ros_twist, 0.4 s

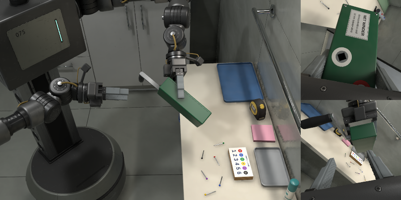R 507 75 209, 63 75 -18, 52 -25 82, 64. L 651 188 207, 60 -56 -57, 49 -30 82, 80. Camera 1206 -396 961, -56 47 -68, 69 73 -7

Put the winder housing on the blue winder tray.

right_twist: {linear: {x: -0.055, y: -0.134, z: 0.009}, angular: {x: 0.00, y: 0.00, z: 0.00}}
right_gripper: {position: 0.110}
left_twist: {linear: {x: -0.036, y: 0.170, z: -0.057}, angular: {x: 0.50, y: -0.23, z: -0.34}}
left_gripper: {position: 0.070}
